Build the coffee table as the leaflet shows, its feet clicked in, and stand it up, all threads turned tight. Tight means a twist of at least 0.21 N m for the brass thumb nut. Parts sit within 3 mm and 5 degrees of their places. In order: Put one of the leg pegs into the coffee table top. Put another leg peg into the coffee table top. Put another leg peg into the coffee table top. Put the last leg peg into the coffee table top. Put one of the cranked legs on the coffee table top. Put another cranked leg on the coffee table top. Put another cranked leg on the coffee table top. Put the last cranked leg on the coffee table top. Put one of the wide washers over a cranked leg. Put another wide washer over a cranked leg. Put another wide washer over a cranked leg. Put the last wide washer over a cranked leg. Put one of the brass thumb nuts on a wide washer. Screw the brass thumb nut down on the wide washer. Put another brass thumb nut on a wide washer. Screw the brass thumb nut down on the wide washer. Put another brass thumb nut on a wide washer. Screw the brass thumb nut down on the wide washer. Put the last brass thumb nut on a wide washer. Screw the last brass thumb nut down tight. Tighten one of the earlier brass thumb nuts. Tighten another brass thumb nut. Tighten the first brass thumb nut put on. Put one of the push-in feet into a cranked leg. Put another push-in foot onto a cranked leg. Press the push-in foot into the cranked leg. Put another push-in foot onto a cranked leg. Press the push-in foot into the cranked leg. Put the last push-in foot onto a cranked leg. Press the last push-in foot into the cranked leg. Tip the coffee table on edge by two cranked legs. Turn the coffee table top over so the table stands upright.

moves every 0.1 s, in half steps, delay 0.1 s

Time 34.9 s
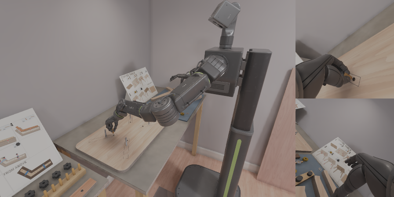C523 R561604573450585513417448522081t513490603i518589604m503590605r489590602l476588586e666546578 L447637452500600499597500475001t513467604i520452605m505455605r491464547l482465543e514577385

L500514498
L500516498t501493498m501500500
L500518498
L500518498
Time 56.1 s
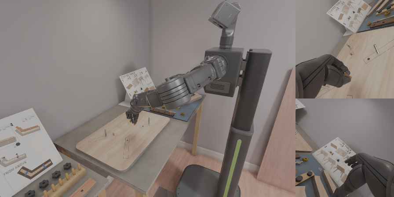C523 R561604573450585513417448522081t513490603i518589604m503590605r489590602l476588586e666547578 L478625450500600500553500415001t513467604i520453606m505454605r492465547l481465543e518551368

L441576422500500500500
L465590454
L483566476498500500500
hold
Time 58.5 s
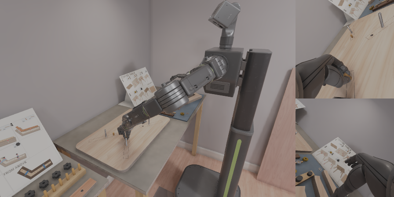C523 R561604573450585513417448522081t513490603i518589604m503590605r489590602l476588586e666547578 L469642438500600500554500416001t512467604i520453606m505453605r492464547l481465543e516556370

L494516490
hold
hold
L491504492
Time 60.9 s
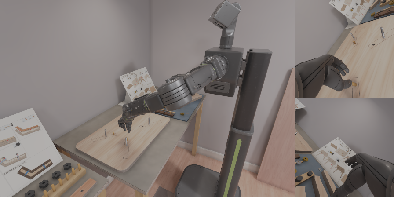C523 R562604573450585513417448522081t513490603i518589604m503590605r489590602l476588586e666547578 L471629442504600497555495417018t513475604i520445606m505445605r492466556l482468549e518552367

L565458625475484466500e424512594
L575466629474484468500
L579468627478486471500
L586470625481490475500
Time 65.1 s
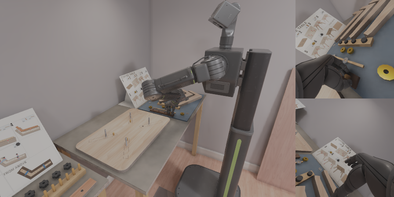C523 R561604573450585513417448522081t513490603i518589604m503590605r489590602l476588586e666547578 L544643514500600501549500413013t513473604i520448606m505448606r492466556l482467550e502573439

Lt500496500i500507499m500506499
Lt500496500i500507499m500506500
Lt500499500m500506500
Lt500495498i499502499m500501499r500500499
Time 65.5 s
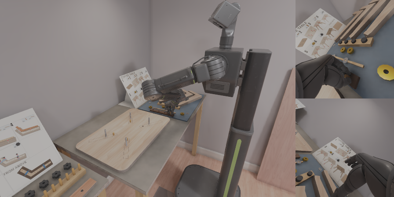C523 R561604573450585513417448522081t513490603i518589604m503590605r489590602l476588586e666547578 L544643514500600501549500413003t513470605i521456606m506453606r492466556l482467550e502573439

Lt501490496i498502498m499502497r500500498l501500498
Lt501489496m499502497r500500497
Li499504499m499505498
Lt501492498i499506499r500500498l501500498
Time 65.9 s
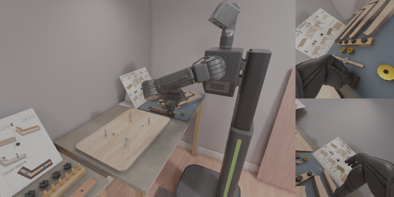C523 R561604573450585513417448522081t513490603i518589604m503590605r489590602l476588586e666547578 L544643514500600501549500413002t513468604i520455605m505453605r492466554l482467548e502573439

Li499506498r500500498
Lt500493498r500500498l500500498
hold
L499494496i499503499m500505497r500500498l500500498
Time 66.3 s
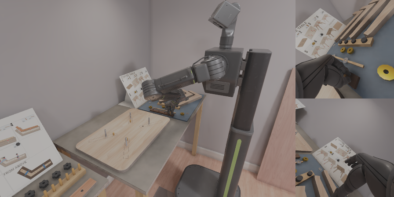C523 R561604573450585513417448522081t513490603i518589604m503590605r489590602l476588586e666547578 L544643514500600501549500413001t513468604i520457605m505453606r492466551l483467546e502573439

L497452495e498470536
L491408492e487442532
L463398472r500499498l500499499e476426499
L432418446500498500500e470426457
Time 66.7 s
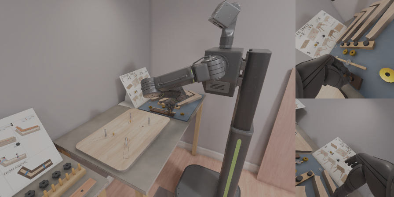C523 R561604573450585513417448522081t513490603i518589604m503590605r489590602l476588586e666547578 L544636514500600501549501413001t513468604i520456605m504453605r492466550l483467544e500568439

L402452424
L388478412498496500500
L381496409r499499499l500499499e495458399
L379502408500496500500e505458403
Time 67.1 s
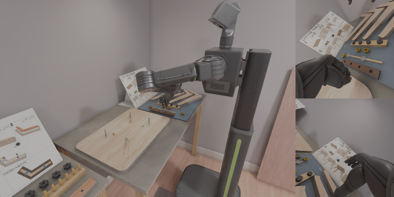C523 R561604573450585513417448522081t513490603i518589604m503590605r489590602l476588586e666547578 L530625503500600501550500413001t513468604i520456605m504453605r492465548l482466544e495557421

L376502410500496502500e511458410
L377502408e517460420
L379504408498496502500e520464429
L384514412500496500500e520476443
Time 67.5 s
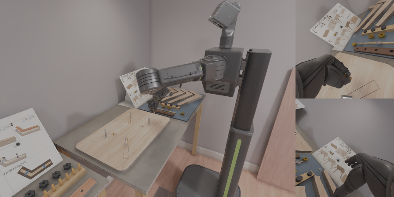C523 R561604573450585513417448522081t513490603i518589604m503590605r489590602l476588586e666547578 L509625488500600500552500414001t513468604i520456605m504453605r491465547l482465543e498550398

L410552432500496500500e508502483
L440588454
L473580476
L490548490
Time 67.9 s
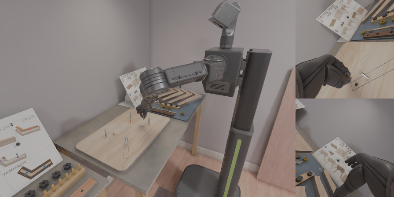C523 R562604573450585513417448522081t513490603i518589604m503590605r489590602l476588586e666546578 L492631476500600500553500415001t513468604i520456605m504453605r491465547l482465543e502549389

hold
hold
hold
hold
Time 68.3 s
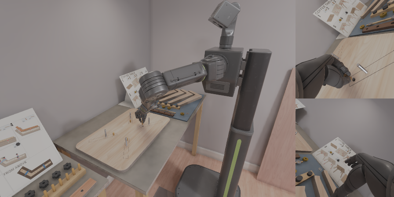C523 R561604573450585513417448522081t513490603i518589604m503590605r489590602l476588586e666546578 L491637475500600500553500415001t513468604i520456605m504453605r491465547l482465543e502552389

hold
Lt499492498r500499499
L498500500
hold
hold
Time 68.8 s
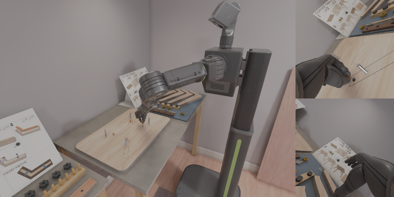C523 R561604573450585513417448522081t513490603i518589604m503590605r489590602l476588586e666546578 L491637475500600500553500415001t512468604i520456605m504453605r491464547l482465543e502552389

hold
L500504498
L500508498
L500512498
L500514498
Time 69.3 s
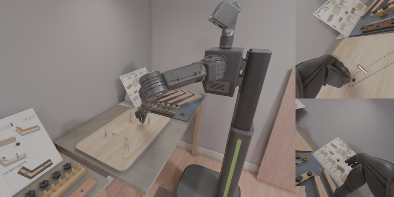C523 R561604573450585513417448522081t513490603i518589604m503590605r489590602l476588586e666546578 L491638475500600500553500415001t512468604i520456605m505453605r491464547l482465543e502552390

L500516498
L498518498
L498518498
L498516498
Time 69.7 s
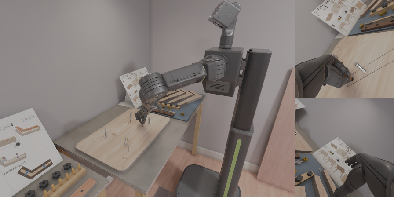C523 R561604573450585513417448522081t513490603i518589604m503590605r489590602l476588586e666546578 L491640475500600500553500415001t512468604i520456605m505453605r491464547l482465543e502553390

L500516498
L500516498
L498518498
L498516498
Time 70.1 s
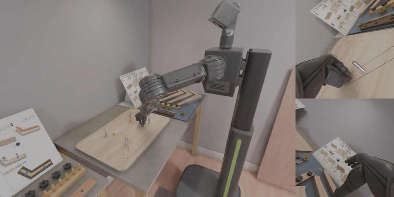C523 R561604573450585513417448522081t513490603i518589604m503590605r489590602l476588586e666546578 L491642475500600500553500415001t512468605i520456605m505453605r491464547l482465543e502555391

hold
hold
hold
Lt500493497
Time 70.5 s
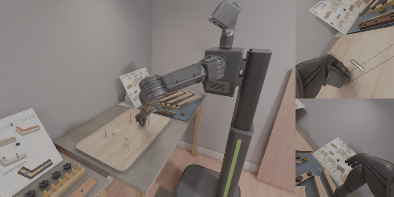C523 R561604573450585513417448522081t513490603i518589604m503590605r489590602l476588586e666546578 L492644475500600500553500415001t512468605i520457605m505453605r491464547l482465543e502556392

Lt500497499i500501500m500503499
Lt500501500i500499500m500499500
hold
Lt500502500i500498500m500498500
Lt500502500i500497500m500498500
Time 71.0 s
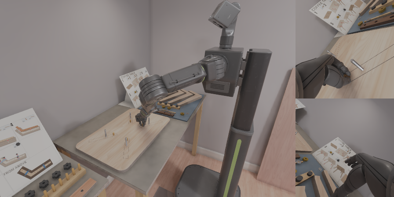C523 R561604573450585513417448522081t513490603i518589604m503590605r489590602l476588586e666546578 L491644475500600500553500415004t512470605i520455605m504451605r491464547l482465543e502556392

Lt500504500i500495500m500496500
Lt500507500i500489500m500492500r500501504l500500502
Li500491500m500495500r500501503l500501502
Lm501497500r500502506l500502505
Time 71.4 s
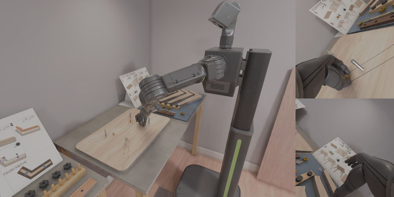C523 R561604573450585513417448522081t513490603i518589604m503590605r489590602l476588586e666546578 L491644475500600500553500415016t512475605i520448605m505446605r492465549l482465544e502556392

Lt500501500r500500503l500501502
Lr500500503
Lr500500502l500500501
L498490498
L498470498r500500502
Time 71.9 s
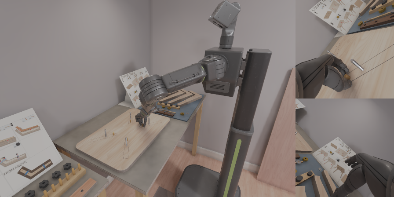C523 R561604573450585513417448522081t513490603i518589604m503590605r489590602l476588586e666546578 L491644475500600500553500415020t512477605i520444605m505444605r492466554l481467547e502556391

L500446498l501500501
L500428498r500500501l501500501e491450502
L510412502498514502500r500501501l500500501e494448499
L523400509495534503500l500500501e494442499
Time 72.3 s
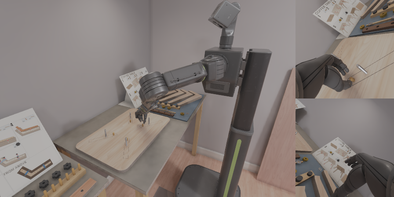C523 R561604573450585513417448522081t513490603i518589604m503590605r489590602l476588586e666546578 L492634475500600500553500415020t512477605i520444605m505444605r492466555l482467548e503549388

L534406515495552503500l500500501e493452505
L539420519495564505500e492458519
L537444520497570505500e485468530
L530466521499572506500l500500501e481476541
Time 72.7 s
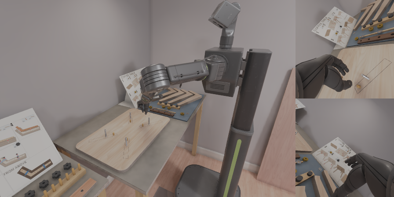C523 R561604573450585513417448522081t513490603i518589604m503590605r489590602l476588586e666547578 L496620478497600498531499405020t512477605i520444605m505444605r492466556l482467549e504543385

L524486522503572507500e478490546
L518500520505570507500
L515508517509570508500
L513514517509570508500
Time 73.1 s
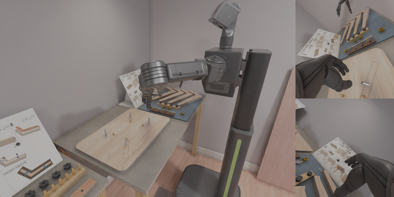C523 R561604573450585513417448522081t513490603i518589604m503590605r489590602l476588586e666547578 L501615482492600500489499401020t512477605i520444605m505444605r492466556l482467550e502541388

L511516515510570508500
L511518515512570509500
L511518515514570511500
L509516514514570513500
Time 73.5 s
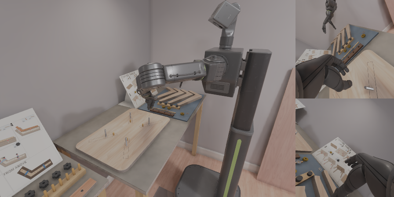C523 R561604573450585513417448522081t513490603i518589604m503590605r489590602l476588586e666547578 L504618486489599510450503413020t512477605i520444605m505444605r492466556l482467550e500545392

L510514512514570513500
L508510510515570514500e481514557
L508510510515568514500e481510559
L508508510515568516500
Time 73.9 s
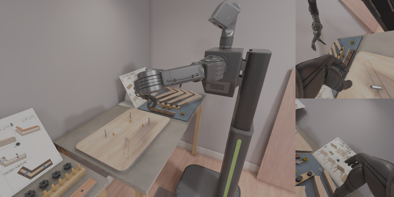C523 R561604573450585513417448522081t513490603i518589604m503590605r489590602l476588586e666547578 L506620489488597522419504441020t512477605i520444605m505444605r492466556l482467550e499550396

L507508508510552512500
hold
hold
L498502498502502500500
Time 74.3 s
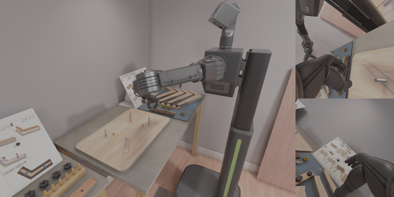C523 R561604573450585513417448522081t513490603i518589604m503590605r489590602l476588586e666547578 L507620491490594532405500470020t512477605i520444605m505444605r492466556l482467550e498552401

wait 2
L498502498500500500500
hold
Lt500505501i500494502m500497501r500500501
Lt500516502i500482502m500487502r500501514l501502507
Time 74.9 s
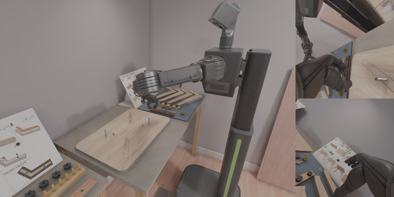C523 R561604573450585513417448522081t513490603i518589604m503590605r489590602l476588586e666547578 L507620491490594533404500471020t512477605i520444605m505444605r492466556l482467550e498552401

Lt500527500i498474500m499476501r498485538l500497527
Lt501528497i498475497m498472499r498456544l497473539
Li498483497m498479498r497444530l492448528
Li499492498r500462509l494452510
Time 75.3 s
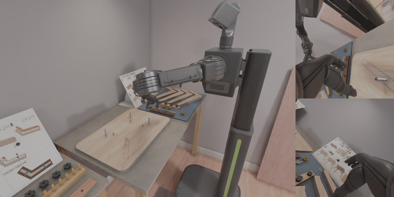C523 R561604573450585513417448522081t513490603i518589604m503590605r489590602l476588586e666547578 L507620491490594533404500471075t513505605i518416606m504418607r489441601l479455586e498552401

Lr500481499
Lr501493498l501491496
Lm500499500r500495499l501495497
hold
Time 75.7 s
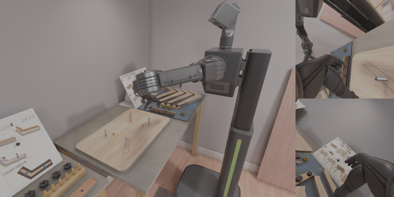C523 R561604573450585513417448522081t513490603i518589604m503590605r489590602l476588586e666547578 L507620491490594533404500471081t513510603i518411604m503411605r489412603l476416588e498552401

B500500495
B501500487
B502500478
B502501470
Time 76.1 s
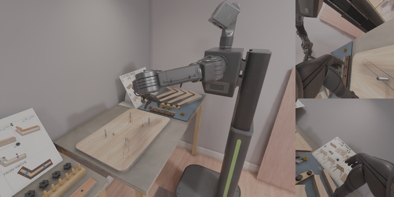C523 R563604574450585514418448523081t513490603i518589604m503590605r489590602l476588586e668547577 L508620493491594533404500473081t513510603i518411604m503410606r489410602l477415587e497552403

B502501463
L499502496 B503501455
B504501448
B504501442
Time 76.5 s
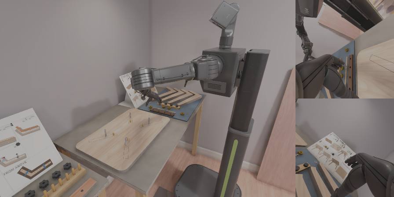C523 R575604579452585519421448532081t513490603i518589604m503590605r489590602l476588586e680547571 L511620505494594534401500483081t513510603i518411604m503410606r489410602l477414587e490552417

B504501436
B505501431
B505501427
B505501423
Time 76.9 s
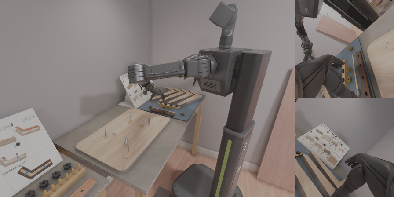C523 R597604585456585528429448547081t513490603i518589604m503590605r489590602l476588586e698547557 L520620524501594534400500503081t513510603i518411604m503410606r489410602l477414587e483552442

B505501420
B505501419
R495498497502500500500 B506501418
B505503416
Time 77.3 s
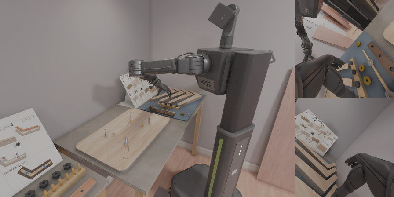C523 R626604586464585538442448562081t513490603i518589604m503590605r489590602l476588586e717547535 L536620546509594533403500526081t513510603i518411604m503410606r489410602l477413586e481552474

B504504417
B504502420
R511498488 B505500424
B506500428
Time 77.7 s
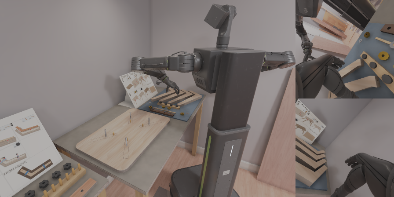C523 R654604580475585546459448575081t513490603i518589604m503590605r489590602l476588586e731547503 L557620563517594530413500549081t513510603i518411604m503410606r489410602l477413586e486551508

B506500433
R494502501 B505501438
B504502444
B503501449
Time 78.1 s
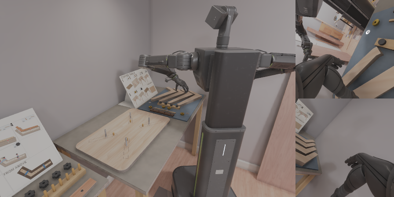C523 R675605572485586550475448582081t513490603i518589604m503590605r489590602l476588586e736547477 L577622575523594525425501566081t513510603i518411604m503410606r489410602l477413586e497551534

B503500456
B502500464
B502500472
B502500480
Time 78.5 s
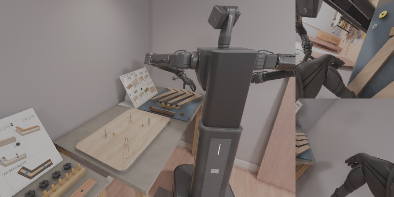C523 R691604560492585552487447584081t513490603i518589604m503590605r489590602l476588586e736546458 L594620577526594522435500576081t513510603i518411604m503410606r489410602l477413586e508550550

B501501489
hold
hold
hold
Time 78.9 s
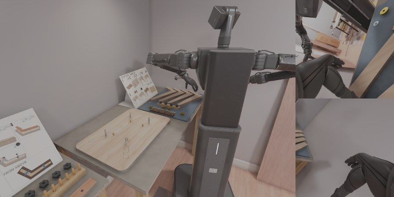C523 R694604558494585552490447584081t513490603i518589604m503590605r489590602l476588586e735546453 L598620578527594521438501579081t513510603i518411604m503410606r489410602l477413586e511550554

hold
R498502498 L501500496500500500500
hold
hold
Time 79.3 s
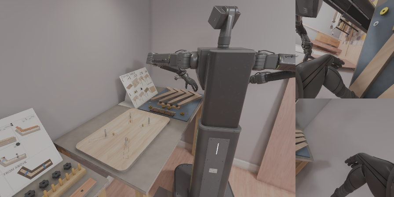C523 R693604558494585552490447584081t513490603i518589604m503590605r489590602l476588586e735546454 L598620578527594521438501578081t513510603i518411604m503410606r489410602l477413586e511550554

hold
R501502496
hold
hold
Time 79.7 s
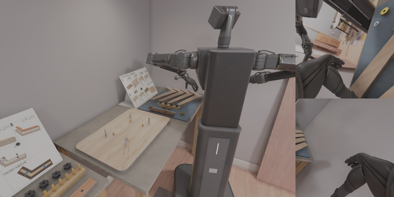C523 R693603558494585552490447584081t513490603i518589604m503590605r489590602l476588586e735546454 L598620578528594521438501578081t513510603i518411604m503410606r489410602l477413586e511550554

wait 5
L498506498t500498501r500501500l500501501
L504528501t500490502i500506501m500506500r500506500l500504502
L513552505i500511501m500511499r500511500
L519570508502500500500t500492502i500501501m500501500r500505500l500502501
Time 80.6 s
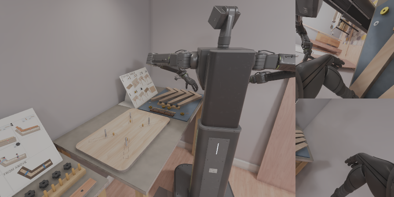C523 R693603558494585552490447584081t513490603i518589604m503590605r489590602l476588586e735546454 L598623578528594521438501578078t513505604i518415605m503414605r490414602l477416588e512553555

L520574511t500499500i500499500m500501500l500499499
L518572510t500499499i500503499m500503500r500502500l500501500e560546527
L517566508t500498500i500504500m500504500l500503502e560544525
L515558507502500502500t500493501i500504500m500503500r500503500e555542520
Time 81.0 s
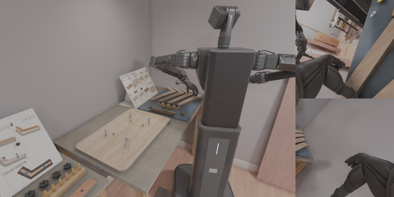C523 R693603558494585552490447584081t513490603i518589604m503590605r489590602l476588586e735546454 L602633581528594521438501579071t513501605i518418606m504417605r490418602l477417588e517558557

L513550507t499500500i500499500m500502500e550544515
L511546506t499501500m500501500e548542512
L509542504t500497500i500502500m500501500
L506528501t500503499i500500499
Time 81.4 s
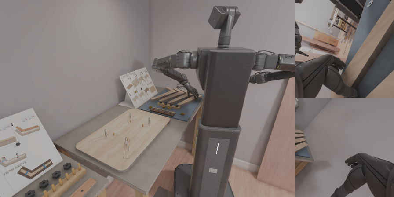C523 R693603558494585552490447584081t513490603i518589604m503590605r489590602l476588586e735546454 L604643583527594521438500579065t513499605i518420606m504421605r490421602l477420590e523563559

L502514498t500498500i500499500m500501500
L498504498t500503499i500499499
Li500501500
hold
